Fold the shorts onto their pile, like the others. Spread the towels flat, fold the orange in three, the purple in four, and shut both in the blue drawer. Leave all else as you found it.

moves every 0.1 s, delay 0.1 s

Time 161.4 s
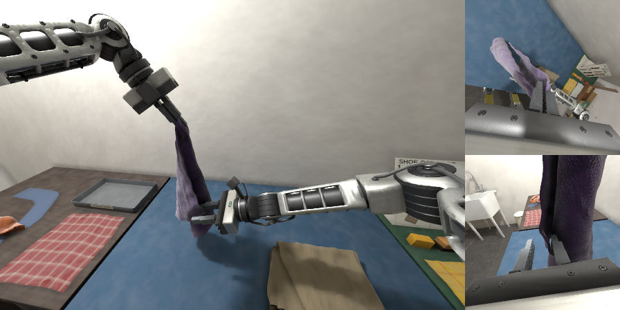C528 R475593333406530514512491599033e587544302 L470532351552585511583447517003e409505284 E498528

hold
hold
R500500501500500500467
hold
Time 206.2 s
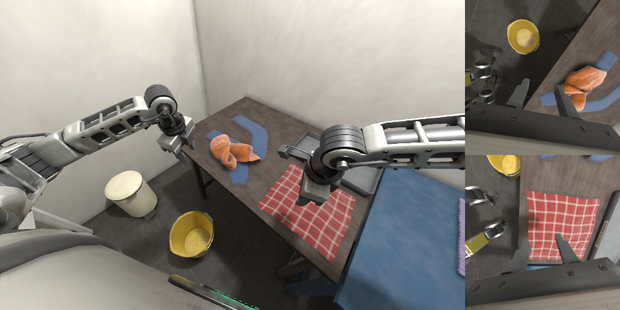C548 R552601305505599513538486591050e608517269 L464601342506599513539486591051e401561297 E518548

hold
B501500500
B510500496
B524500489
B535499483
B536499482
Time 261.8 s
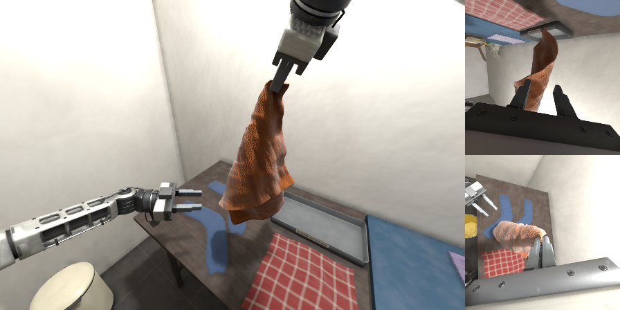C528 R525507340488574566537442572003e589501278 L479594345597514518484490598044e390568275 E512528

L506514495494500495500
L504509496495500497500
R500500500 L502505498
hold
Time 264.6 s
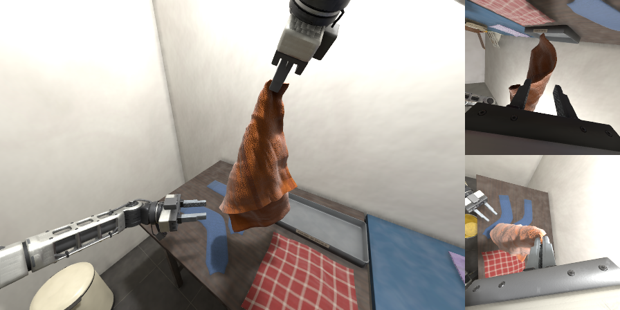C528 R525507340488574566537442572003e589501278 L481600343598509517483500599044e392572275 E512528

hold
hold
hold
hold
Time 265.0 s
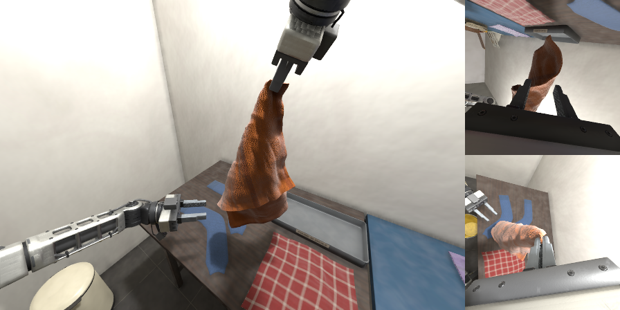C528 R525507340488574566537442572003e589501278 L481600343598509517483500599044e392572275 E512528

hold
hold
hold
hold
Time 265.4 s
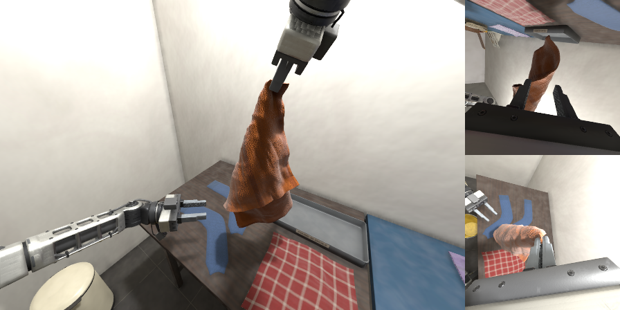C528 R525507340488574566537442572003e589501278 L481600343598509517483500599044e392572275 E512528

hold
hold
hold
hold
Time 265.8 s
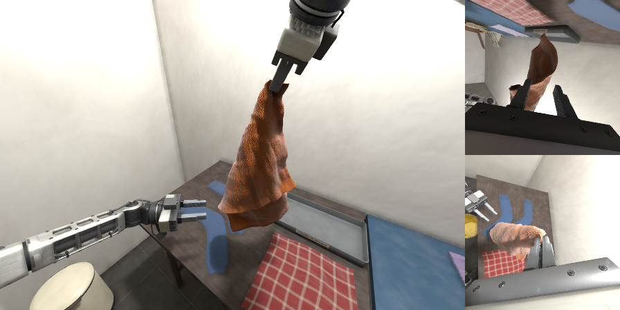C528 R525507340488574566537442572003e589501278 L481600343598509517483500599044e392572275 E512528

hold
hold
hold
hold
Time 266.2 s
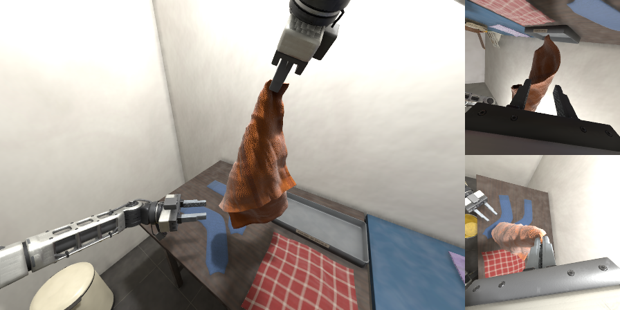C528 R525507340488574566537442572003e589501278 L481600343598509517483500599044e392572275 E512528

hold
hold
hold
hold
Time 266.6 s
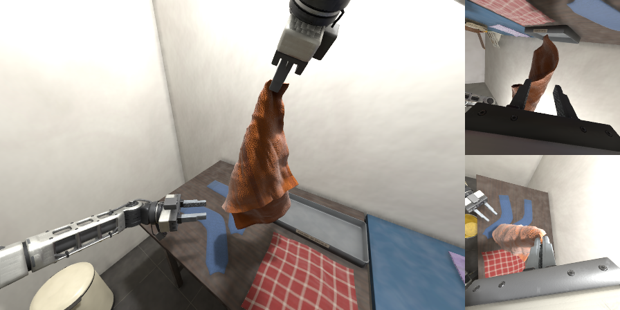C528 R525507340488574566537442572003e589501278 L481600343598509517483500599044e392572275 E512528

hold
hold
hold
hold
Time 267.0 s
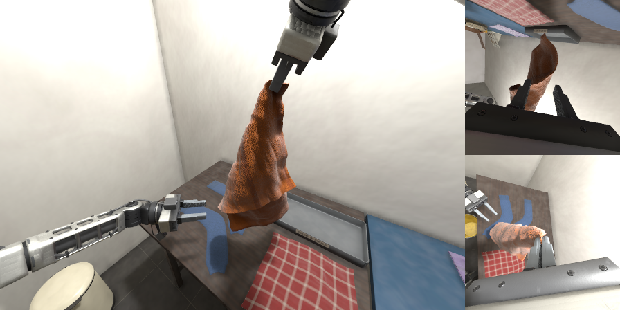C528 R525507340488574566537442572003e589501278 L481600343598509517483500599044e392572275 E512528

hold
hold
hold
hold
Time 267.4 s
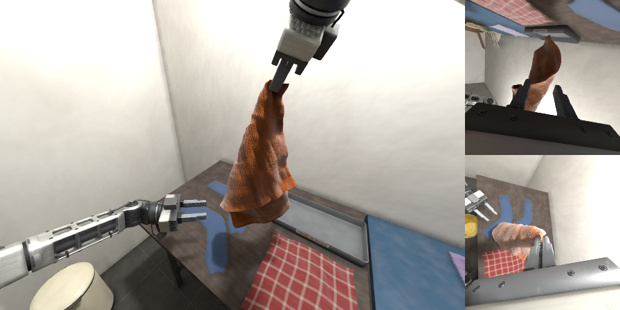C528 R525507340488574566537442572003e589501278 L481600343598509517483500599044e392572275 E512528

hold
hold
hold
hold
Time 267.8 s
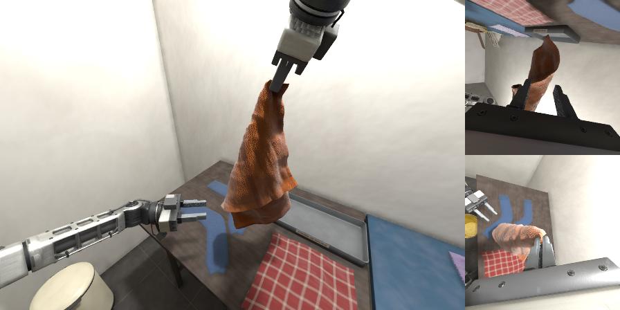C528 R525507340488574566537442572003e589501278 L481600343598509517483500599044e392572275 E512528

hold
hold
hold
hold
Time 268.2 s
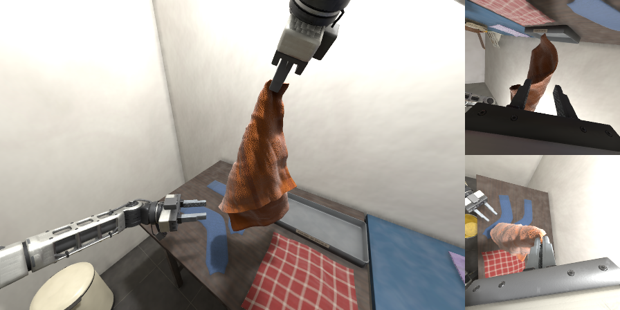C528 R525507340488574566537442572003e589501278 L481600343598509517483500599044e392572275 E512528

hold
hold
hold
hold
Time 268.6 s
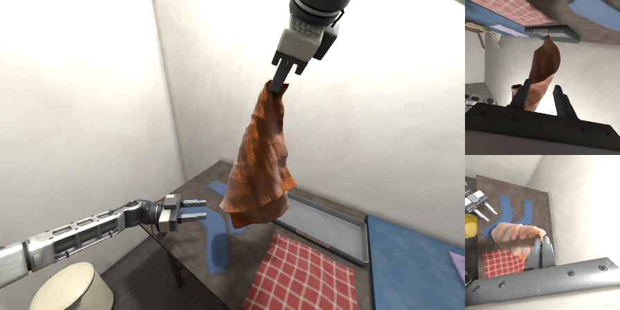C528 R525507340488574566537442572003e589501278 L481600343598509517483500599044e392572275 E512528

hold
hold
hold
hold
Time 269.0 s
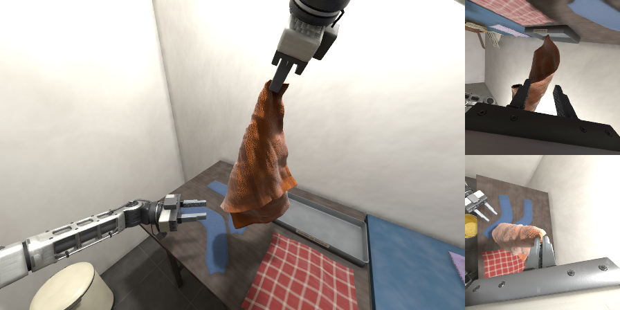C528 R525507340488574566537442572003e589501278 L481600343598509517483500599044e392572275 E512528

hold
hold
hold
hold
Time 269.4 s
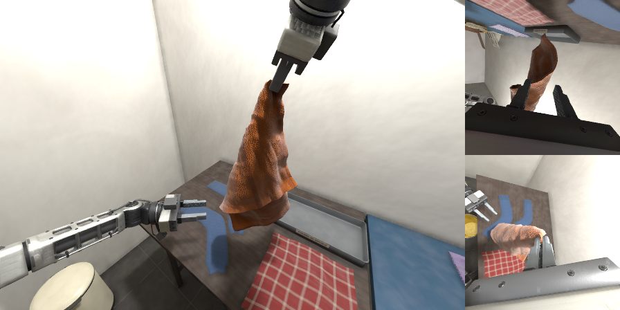C528 R525507340488574566537442572003e589501278 L481600343598509517483500599044e392572275 E512528

R500500500500499499500
R500500500500497499500
R500500499500495499500
R501500499500494499500
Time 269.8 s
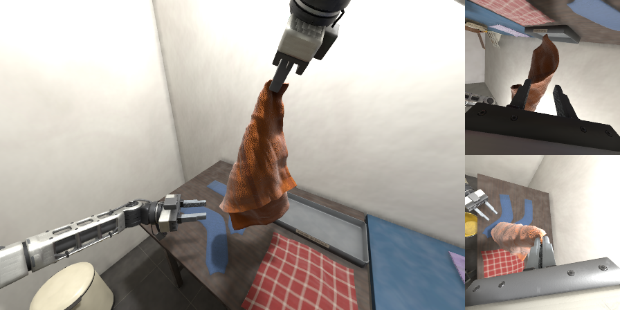C528 R525507340487575565534441574003e589502278 L481600343598509517483500599044e392572275 E512528

R501500499500493498500
R501500498500492498500
R501500498500492498500
R501500499501492499500
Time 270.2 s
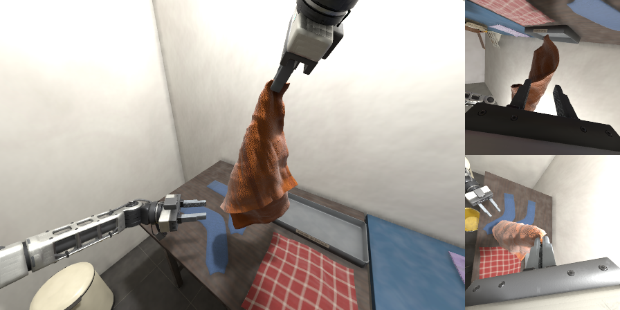C528 R525507339482575564525441576003e591503277 L481600343598509517483500599044e392572275 E512528

R500500499501492499500
R500500498500492498500
R501500498500492498500
R501500499500492498500
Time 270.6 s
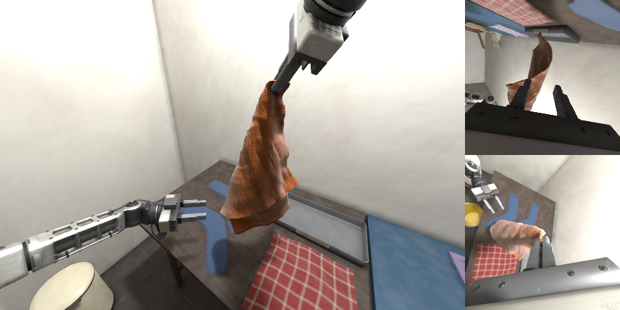C528 R526507339476575562513439579003e593505277 L481600343598509517483500599044e392572275 E512528

R501500499500491498500
R500500498500491498500
R500500498500492498500
R500500498500492498500
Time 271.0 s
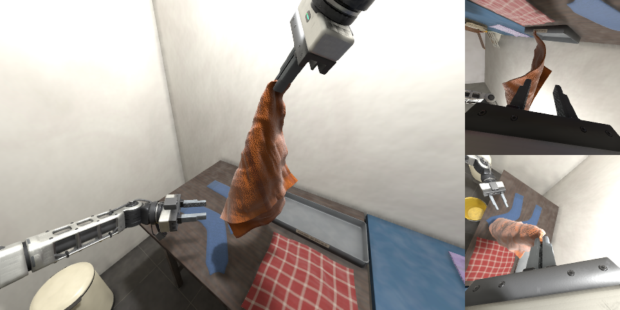C528 R526507338470576558502439579003e594506277 L481600343598509517483500599044e392572275 E512528

R500500499500492498500
R501500499500492499500
R500500499500492499500
R500500499500492498500
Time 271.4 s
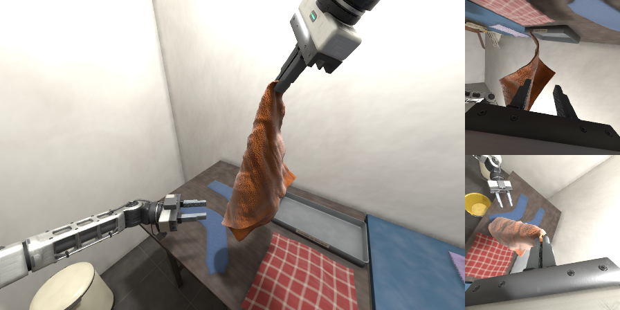C528 R526507338466576555492439579003e595507277 L481600343598509517483500599044e392572275 E512528

R500500499500492497500
R500500498499492497500
R500500498499492498500
R500500499500492499500
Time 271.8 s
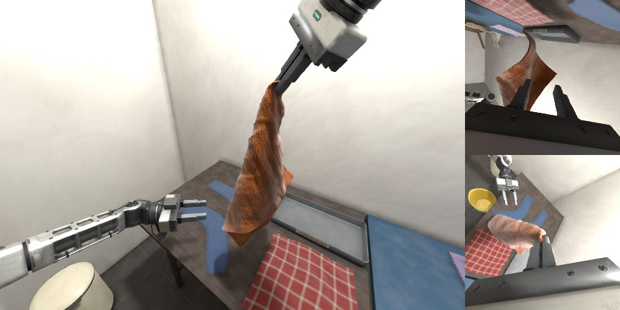C528 R526507337462578550479441578003e595508278 L481600343598509517483500599044e392572275 E512528

R500501499500492499500
R500500499500492498500
R500500498499492498500
R500500498499491499500
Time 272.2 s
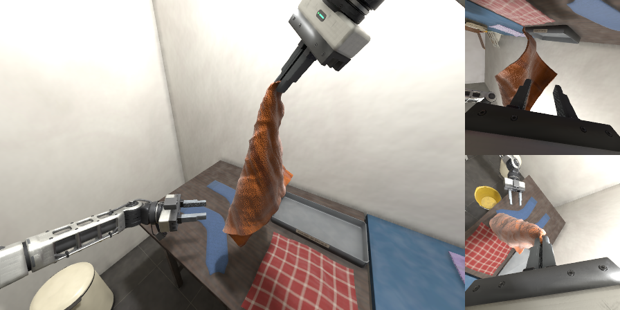C528 R526507336458579544469441575003e594509279 L481600343598509517483500599044e392572275 E512528

R500500499500491499500
R500500499500492499500
R499500498500492499500
R499500498500492499500
